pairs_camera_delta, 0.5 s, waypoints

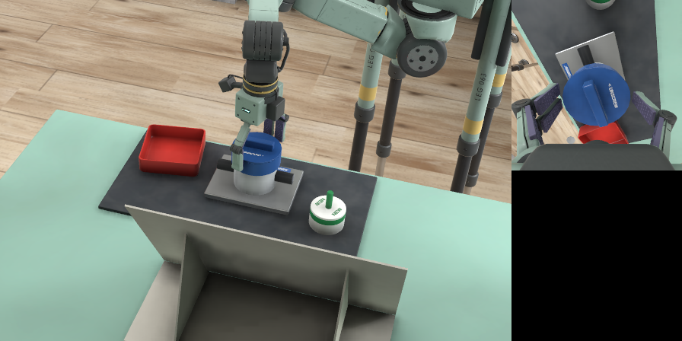R 1 -37 1639, -5 77 63, -56 50 -65, 112. Camera 1114, 4 -77 -64

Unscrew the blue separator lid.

position x=+0 y=+5 z=+4 rotation rx=+0.0 ry=-0.3 rz=-0.3 grip=-40
